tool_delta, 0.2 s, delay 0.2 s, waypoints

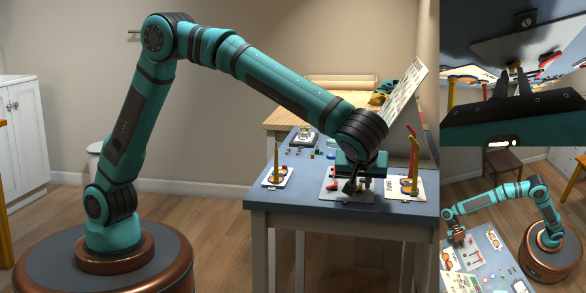R 326 407 1102, 21 71 67, -95 0 30, 20. Camera 432, -1 27 96, 100 3 0

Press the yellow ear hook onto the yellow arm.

R500501500500500500480
